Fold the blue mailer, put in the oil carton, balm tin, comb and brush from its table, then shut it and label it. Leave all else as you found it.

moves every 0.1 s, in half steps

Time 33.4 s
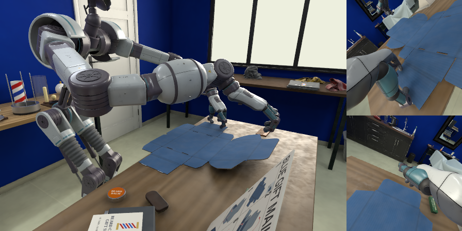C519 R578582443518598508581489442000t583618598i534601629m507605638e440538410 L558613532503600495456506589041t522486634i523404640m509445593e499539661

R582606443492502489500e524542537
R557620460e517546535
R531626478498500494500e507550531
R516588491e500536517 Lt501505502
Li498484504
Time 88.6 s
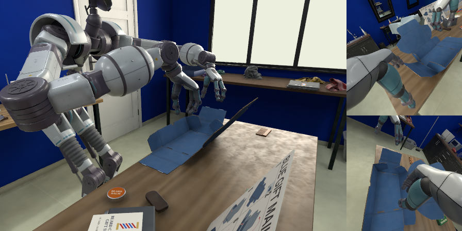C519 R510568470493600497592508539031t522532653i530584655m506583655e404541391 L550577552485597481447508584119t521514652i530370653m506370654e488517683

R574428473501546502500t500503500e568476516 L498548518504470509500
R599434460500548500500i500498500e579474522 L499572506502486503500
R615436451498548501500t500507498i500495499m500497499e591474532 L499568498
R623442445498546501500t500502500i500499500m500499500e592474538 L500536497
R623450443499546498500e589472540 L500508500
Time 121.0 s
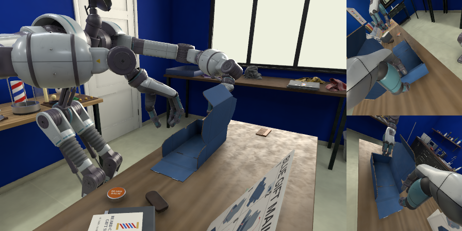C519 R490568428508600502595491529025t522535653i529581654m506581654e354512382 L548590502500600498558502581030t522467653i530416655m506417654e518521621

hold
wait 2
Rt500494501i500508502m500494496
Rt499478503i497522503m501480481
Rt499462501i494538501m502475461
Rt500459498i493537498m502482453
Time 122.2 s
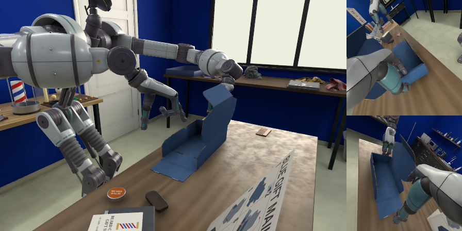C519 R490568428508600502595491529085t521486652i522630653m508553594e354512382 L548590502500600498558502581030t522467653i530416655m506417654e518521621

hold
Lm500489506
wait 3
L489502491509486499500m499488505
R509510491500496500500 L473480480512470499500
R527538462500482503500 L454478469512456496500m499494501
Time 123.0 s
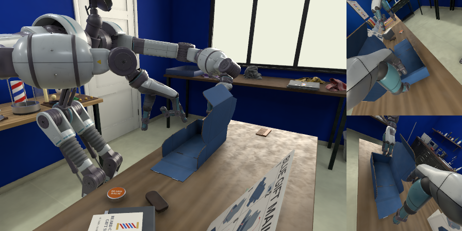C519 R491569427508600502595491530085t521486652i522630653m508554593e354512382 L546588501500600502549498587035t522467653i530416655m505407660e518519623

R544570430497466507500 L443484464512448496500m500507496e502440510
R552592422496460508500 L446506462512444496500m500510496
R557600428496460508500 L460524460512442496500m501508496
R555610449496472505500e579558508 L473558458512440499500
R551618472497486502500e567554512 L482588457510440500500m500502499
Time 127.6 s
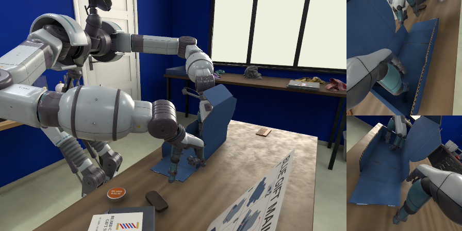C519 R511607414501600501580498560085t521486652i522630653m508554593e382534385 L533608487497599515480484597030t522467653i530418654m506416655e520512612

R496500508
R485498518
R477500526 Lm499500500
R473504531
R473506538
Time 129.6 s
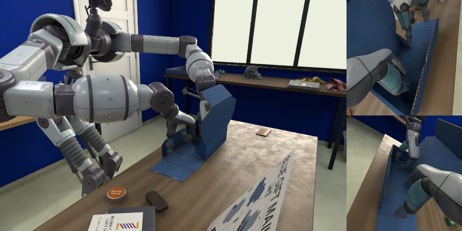C519 R504598446502600500580498560065t521500654i521617656m508554593e381533384 L533608487496599515480484597029t522467653i530417655m506417655e520511611

R405448493t500509499i500495498e411436484 Li501482502
R403458487t500504500e402434489
R396476485t500504500i500497499
R393496487i500497500
R424534492t500502500
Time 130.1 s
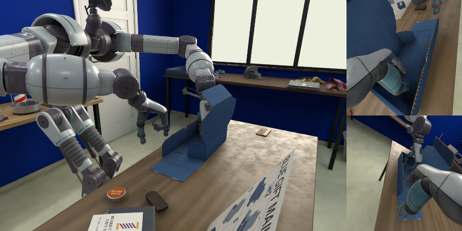C519 R477588444502600500580498560053t521509653i522610655m508554593e354515382 L533608487496599515480484597029t522467653i530417655m506417655e520511611

R466572500t500507500i500492500m500500498
R496592505t500500501i500498500m500500499
R512588504t500499500m500500501
R521552492m500500501 Li500483502
R529514482
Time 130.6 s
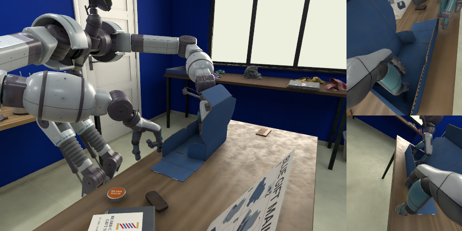C519 R474607444501600501580498560050t522510653i522607655m508554593e355520382 L533608487496599515480484597030t522467653i530417655m506417655e520511611

R538498478
R547502484
R556508490
R561510496e550530502
R562510508e556528503
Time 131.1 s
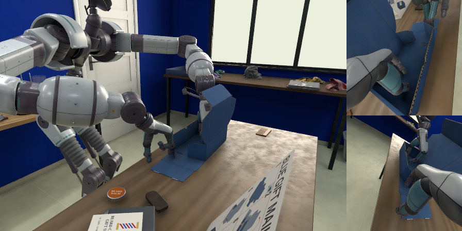C519 R487607441501600501580498560051t522509653i522606655m508554593e365526383 L533608487496599515480484597030t522467653i530417654m506417655e520511611

R559506517500500500500
R554504528i499500500
R547502535
R534502542
R523502547i500501500
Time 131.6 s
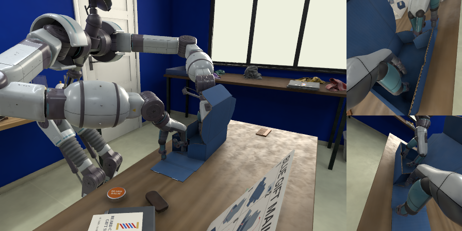C519 R499607449501600501580498560050t521509653i521606655m508554593e378534384 L533608487496599515480484597030t522467653i530417654m506417655e520511611

R512502545
R504502544 Li501483503
R498504536
R496504525
R496504512 Li501483502
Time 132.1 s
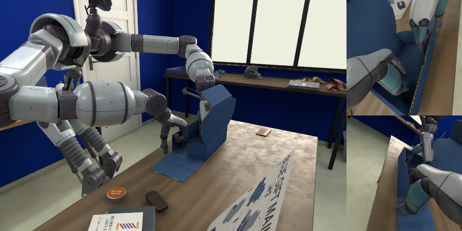C519 R500607460502600501580498560051t521509653i521607655m508554593e383537386 L533608487496599515480484597029t522467653i530417655m506417655e520511611

hold
Ri501500499
hold
hold
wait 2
R503504498i500501501
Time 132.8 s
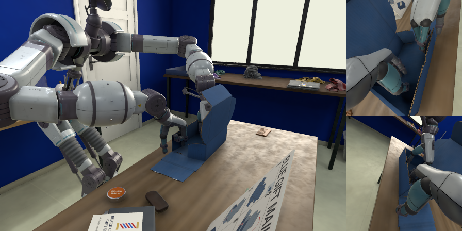C519 R499607461502600501580498560051t521509653i522607654m508554593e383537386 L533608487496599515480484597029t522467653i530417655m506417655e520511611

hold
Ri500500501
Li500483502
hold
R512492486t500503500i500497500
R536468465t500506495i500494496
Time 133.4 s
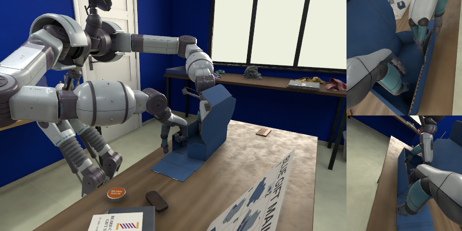C519 R501606459502600501580498560049t521510653i521606655m508554593e383537386 L533608487496599515480484597030t522467653i530417655m506417655e520511611

R541454444503500498500t502510487i501491490e508476494
R521464432507500493500t501505493i501495492
R490480419510500486500t500500498i501496492 Li500482502
R467488408513500481500t500501497i501498494
R460496401515500482500t501505493i500499500
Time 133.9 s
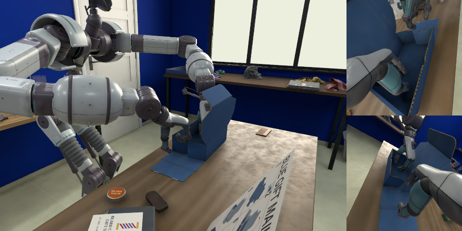C519 R501598439513599509579484560036t523518644i523596642m508554593e372530383 L533608487496599515480484597030t522467653i529417654m506417655e520511611

R465510405511500488500t501509492i500496502m500500497
R478530413506500491500t500501497i500499498m500500501 Li501483502
R490552419t500500502i501497497m500500499
R497560436t500502502i501495497m500500497e500510503
R501552467t500499500i500502500m500500501
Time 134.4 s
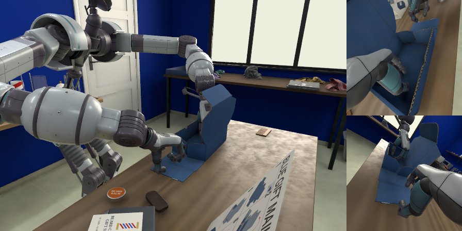C519 R497607419518597514578477559029t523524640i524592641m508554590e362527383 L533608487496599515480484597030t522467653i530417654m506417655e520511611

R503538490t500498499i500503499m500500502
R500534500m500500503
R502528499i500501499 Li501483503
hold
R503512500
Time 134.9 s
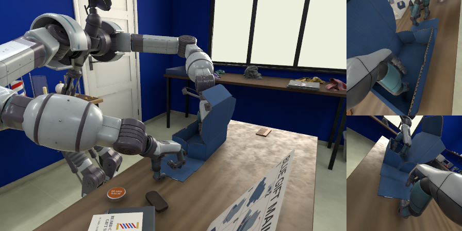C519 R497612419518598513578478559032t523522638i523596640m508554593e363530383 L533608488496599515480484597030t522467653i530416655m506417655e520511611

Rt500498501
Rt500497501
R504510502
R509508509
R511508512t500497502
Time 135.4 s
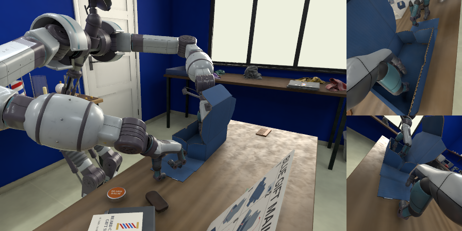C519 R497612420518598512578478559034t523520638i523596640m508554593e363530383 L533608487496599515480484597030t522467653i530417655m506417655e520511611

R513508515 Li500484502
R513508515t501498502
R512508514
R511508512
R510510510t503501500
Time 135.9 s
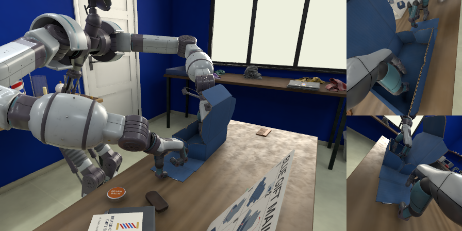C519 R499612422517598512578479559037t521517640i523596640m508554593e365531384 L532608487497599515480484597030t522467653i529417654m506417655e520511611

R509512509504500499500t503502500
Rt504503499 Li501484503
Rt504504499
R505508507
R502500503t505505499 Li502483502
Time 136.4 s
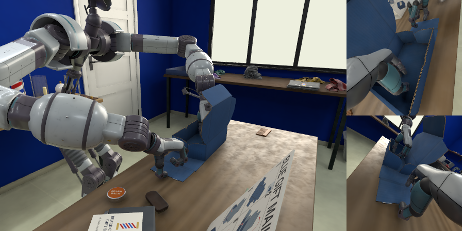C519 R499612422517598513578479559036t521518640i523596640m508554593e365531384 L533608487497599515480484597029t522467653i530418655m506417655e520511611

R503492500t505505499
R504486502t505505498
R500490500t504505498
R494500492t504505498
R491510487t503504498 Li500483502
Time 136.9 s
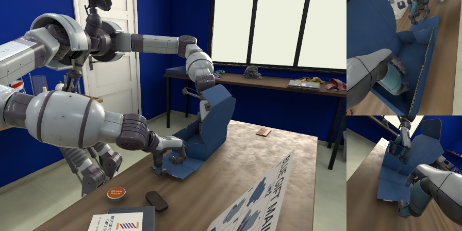C519 R498610420518597514577478559032t526523638i523596640m508554593e364529383 L533608487496599515480484597030t522467653i530417655m506417655e520511611

R495516489
R500516493t498498500
R503514498t497497501
R506510501
R509506509
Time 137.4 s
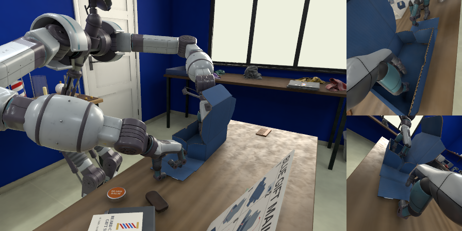C519 R497612420518597514578477559033t524521638i523596640m508554593e363530384 L533608487496599515480484597030t522467653i530417655m506417655e520511611

R511502512
R511502512t499499501
R509500509e506496498
R507492507t499501500e505490497
R508484504t501502499
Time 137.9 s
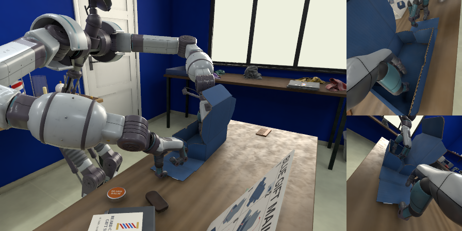C519 R499610422518597513578478559037t521518640i523596640m508554593e365530383 L533608487496599515480484597029t522467653i530417654m506417655e520511611

R509474506t502503499
R510462510t502504499
R513452515t502505498
R518444522
R523436530t502504498
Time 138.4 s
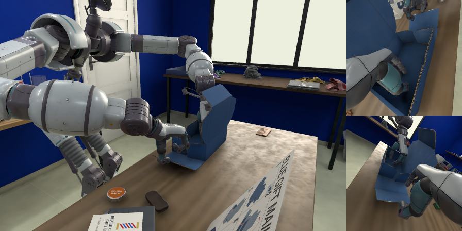C519 R501598425518598513578478559034t523521639i523596640m508554593e365527383 L533608487496599515480484597029t522467653i530417654m506417655e520511611

R529432538
R534432549
R540438557 Li501483503
R545448564e547504501
R547464567t501500500e557510504
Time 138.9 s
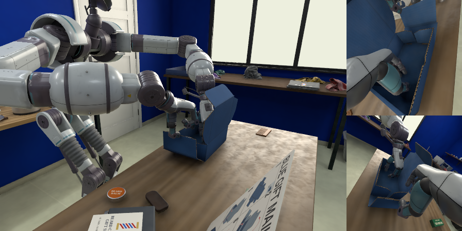C519 R510581440518598513578478559032t523523638i523596640m508554593e373527383 L533608487496599515480484597030t522467653i530417655m506417655e520511611

R548478569e561514506
R548492564t501499500
R543500558
R536508548 Li500483502
R528510536t500500501
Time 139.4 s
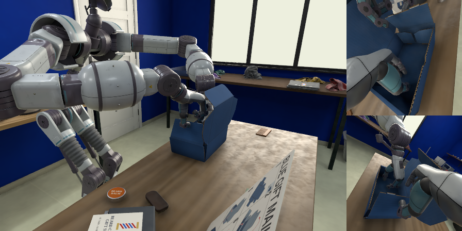C519 R521579456517598514578478559033t524521638i523596640m508554593e389531385 L533608487496599515480484597030t522467653i530417655m506417655e520511611

R514506512
R489500478
R469498446
R454502425
R449510416t499500500
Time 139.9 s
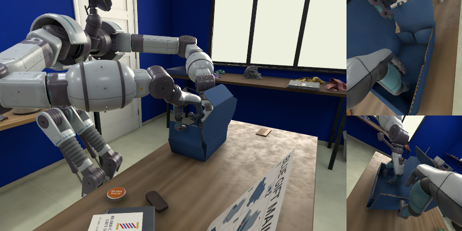C519 R514579445518597513578478559034t524521639i523596640m508554593e381529384 L533608487496599515480484597029t522467653i530417655m506417655e520511611

R450510415e429466489
R458500429
R473476451
R486468473
R496482488
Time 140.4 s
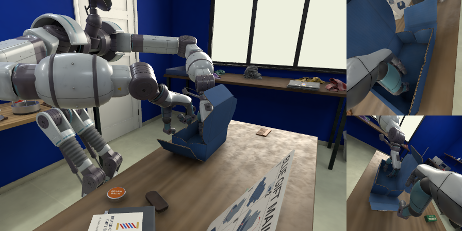C519 R505575432518597514578477559034t523521639i523596640m508554593e368522382 L533608487496599515480484597030t522467653i530417655m505417655e520511611

Li501483501
hold
hold
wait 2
Rt501498503i500504504m500500504 Li501484503
Rt501489510i501514511m499501521
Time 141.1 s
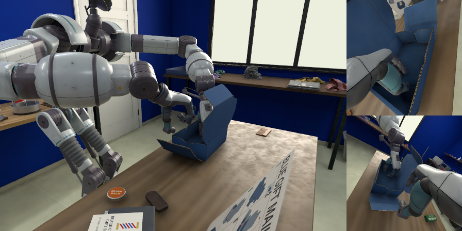C519 R505575432518597514578478559034t523520639i523596641m508554594e368522382 L533608487496599515480484597030t522467653i530416654m506417654e520511611

Rt499477514i503526514m498524548
Rt496474510i504525509m497560554 Li500484503
Rt499478504i506519502m498572539
Rt500487500m499554515 Li500484503
Rt501494499m500525501
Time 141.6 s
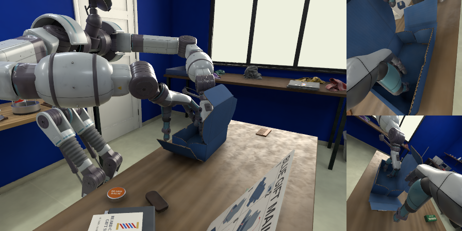C519 R505575432518597514578478559116t522489653i529629654m505622655e368522382 L533608487496599515480484597030t522467653i530417655m505417655e520511611

Rt499497499m500508499
hold
hold
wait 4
R465504481507526510500t500508501i500494501m500496500
R426506464514552517500t500512501i500491501m500493500
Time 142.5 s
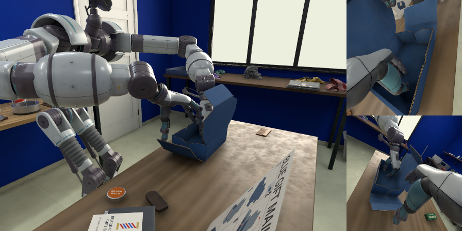C519 R502575431516598514583479552119t521487652i530628654m505630654e364520382 L533608487496599515480485597029t522467653i530418655m505417655e520511611

R414504460517564520500t500513501i500488501m500490500
R421508468518564522500t500512500i500489500m500489500 Li500483502
R436508472518562522500t500511500i500489500m500489500
R448512475517560520500t500511500i500490500m500489500
R465522481513550518500i500490500m500489500
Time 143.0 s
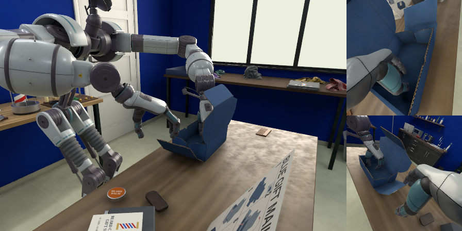C519 R482576422508597522600493494084t522507653i530610655m505613654e342505384 L533608487496599515480484597030t522467653i530417655m505417655e520511611

R482534488509536513500t500507500i500496500m500489500
R495560496506518508500i500496500m500495500 Li501484502
R503576500t500500501i500499500m501500500
R506554501t500505500i500495500m500499500
R504520499t500501500i500499500
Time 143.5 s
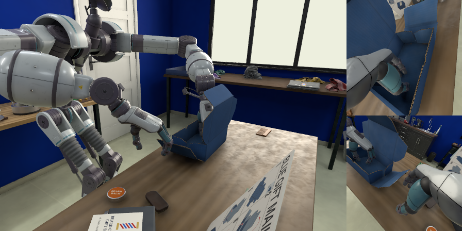C519 R479589422506596526597500478071t522513654i530603655m506605654e343507383 L533608487496599515480484597029t522467653i530417654m506417655e520511611

Rt500502500i500499500m500499500
Rt500499500m500498500
R504504499t500499500m500499500
R509512506
R514518512499498498500
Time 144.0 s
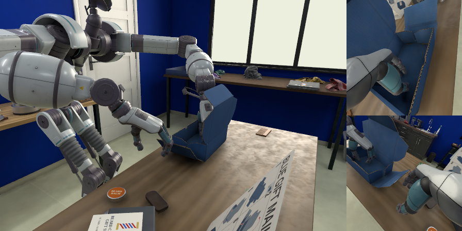C519 R480590422506597525598500478068t522514653i530602655m506603654e344508383 L533608487496599515480484597030t522467653i530417654m506417655e520511611

R512518506497482492500
R509512496496464483500
R506508488495458479500
R508506487496462481500
R509504489496464483500
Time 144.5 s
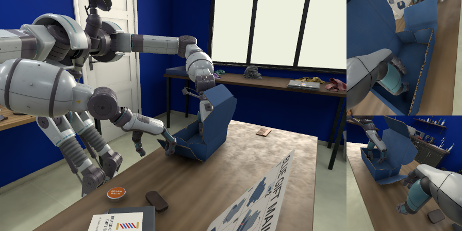C519 R482593422512596524599486506068t522514653i530602655m506603654e344509383 L533608487496599515480484597030t522467653i530417654m505417655e520511611

R513502491496466483500
R518494495496464483500
R523486501497460485500
R527480508497456485500 Li500484503
R538476515497450485500e547532494
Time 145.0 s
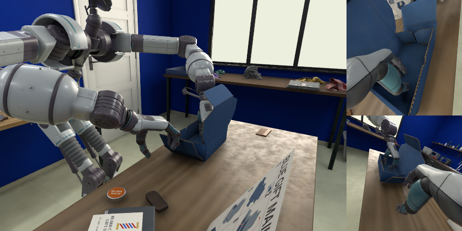C519 R486589423517595526587473541068t522514653i530602655m506603654e349513383 L533608487496599515480484597030t522467653i530417654m506417655e520511611

R547476525496448483500e567540494
R555480540492454486500 Li500484502
R554488550489464491500
R551488555487474495500
R547488557486484500500
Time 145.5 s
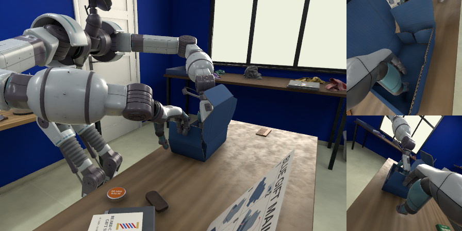C519 R499584434518595525561469573068t522514653i530602655m506602654e367524382 L533608487496599515480484597029t522467653i530418655m506417655e520511611

R545490561488492504500
R545496561489498508500e567512504
R544510559488500511500e569506505 Li501484502
R543522558486500512500e572512508
R534542549485500513500e567518512
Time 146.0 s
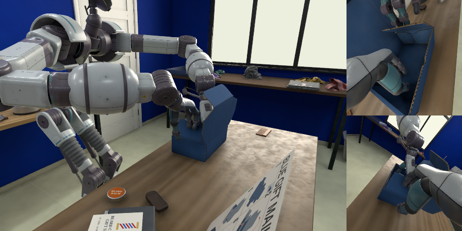C519 R510584450510599514560483578066t522514653i530600655m506602654e386528384 L533608487496599515480484597029t522467653i530417655m505417655e520511611

R524558534484500511500 Li501483502
R511568512482500513500i500504500
R501566494484500511500t500502500i500498500m500498500
R500546490487496509500t500505500i500495500m500495500
R504526492490490507500i500495500m500500501
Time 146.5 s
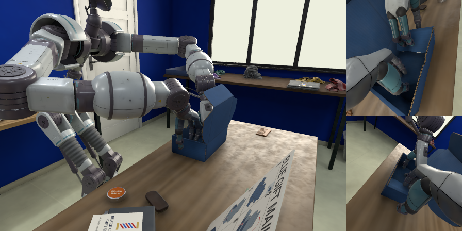C519 R512599453500600499560501580064t522515653i530600655m506601654e397532387 L533608487496599515480484597030t522467653i530417655m505417655e520511611

R508516494493488507500t500502500i500499500m500500501
R509518496493490507500t500503500i500499500m501500500 Li500484502
R508520497490494507500t500505500i500497500m500496500
R504522499489498508500
R504522499489500508500t500505500i500496500m500496500
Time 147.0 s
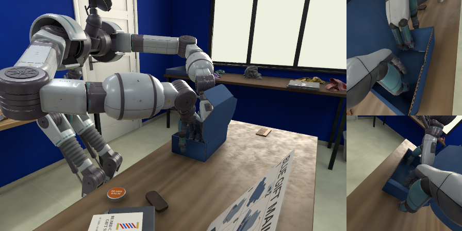C519 R513603452494599491554510584055t522522653i530597655m506598655e403533389 L533608487496599515480484597030t522467653i530417655m505417655e520511611

R504522499489500508500t500504499i500495499m500497499 Li501484502
R504524499489500508500t500504499m500497499e522496507
R503522500490500507500i500495500m500497500e518494505
R503514500t500502500
R502508499t500502500m500498500 Li500485502
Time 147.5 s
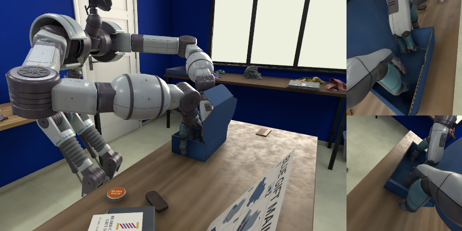C519 R513607453489598483553520582046t522527652i530592654m506594654e408533391 L533608487496599515480484597030t522467653i530417654m505417655e520511611

Rt500503500i500497500m500497500
Ri500497500
Rt500503500i500496500m500497500
Ri500496500
Rt500502500m500498500
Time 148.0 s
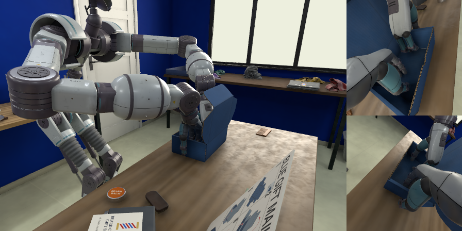C519 R513607452489598483553520582039t522530653i530590655m506591654e408533391 L533608487496599515480484597030t522467653i530417654m505417655e520511611

Rt500502500i500495499m500497500
Rt500502500
Rt500502500i500495499
Rm500498500
hold
Rt499501500 Li501485503
Rm500498499
hold
hold
Li500485502
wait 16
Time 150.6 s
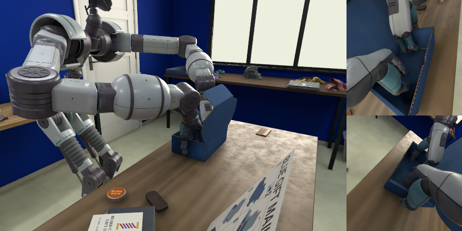C519 R513607453489598483553520582035t522533653i530588654m506589654e408533391 L533608487496599515480485597030t522467653i530417655m505417655e520511611

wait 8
Rt500501500i500495500m500497500
Li500485501
hold
hold
Ri500496499
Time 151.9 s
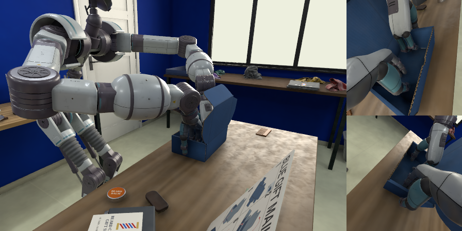C519 R513607453489598483553520582033t522534653i530587655m506588655e408533391 L533608487496599515480484597030t522467653i530416654m506417654e520511611

hold
Li501486503
Rt500502499i500495499m500497499
hold
R502504496
Rt500501500 Li500486503
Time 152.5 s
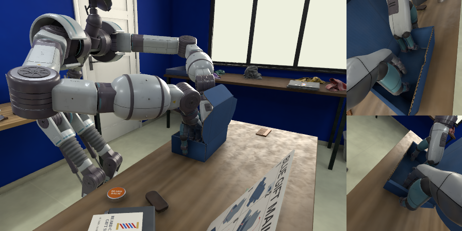C519 R513607453489598483553520582029t522536652i530585654m506586654e408533391 L533608487496599515480485597030t522467653i530416654m505417655e520511611

R500506497m500498500
hold
R502506496 Li500487502
hold
R501504494508500494500
R499504491515500490500
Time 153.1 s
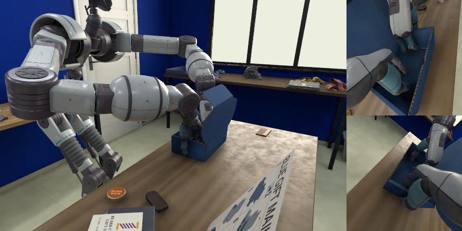C519 R513608453492599487553516583028t522536652i530584654m506585654e407533390 L533608487496599515480485597030t522467653i530416655m505417655e520511611

R498502490519500489500t500502500i500496500m500499500 Li500488502
R498502490521500488500m500498500
R499502491520500486500i500495499
R499502491520502486500t500502500i500495499m500497500
R499502491521502488500t500503499i500494498m500497499
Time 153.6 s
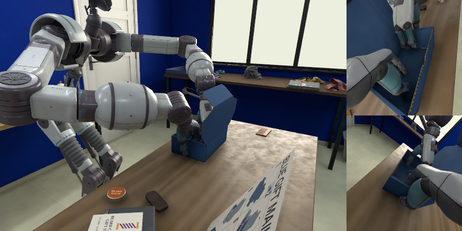C519 R513607452503600505554494584025t522538652i530583654m506584655e397536388 L532608487496599515480485597030t522467653i530416655m505417655e520511611

R499504491519500489500t500504499i500494499m500497499 Li500488501
Rt500505499i500493499m500496499
R501502494503500498500t500505499
Rt500506499i500492498m500496499 Li500489502
Rt500507499i500491498m500495499
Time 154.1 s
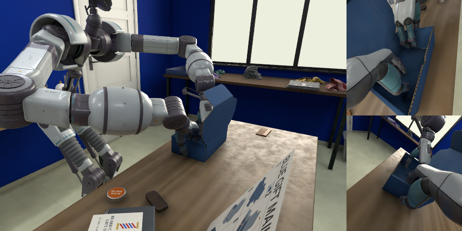C519 R513607452507599511554486583022t522540652i530582655m506583654e393538388 L532608487496599515480485597030t522467653i530416654m505417655e520511611

Rt500508498i500490497
Rt500509497i499489497m500494498
R502504499498500501500t501510497i499488497 Li500490502
R503504500489500508500t501511497m500494498
R504504502479500515500t501512497i500488497
